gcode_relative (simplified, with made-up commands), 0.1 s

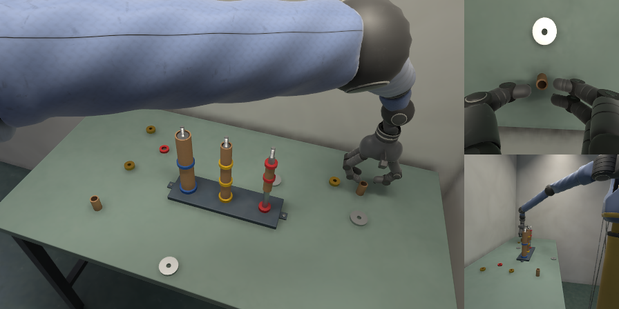R -115 -1138 69, 0 0 -100, 87 49 0, 34, tips 0 -29 159, 15 28 160, -15 27 160. Base. Camera -330 -358 859, 51 -49 -71, -68 -74 2

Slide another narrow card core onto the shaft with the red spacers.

G91 G1 X0.2 Y-0.5 Z-4.2 A0.0 B0.0 C0.0 S30.2
M100 (thumb) 0.0 -1.0 -1.0
M100 (index) 0.0 2.0 -1.0
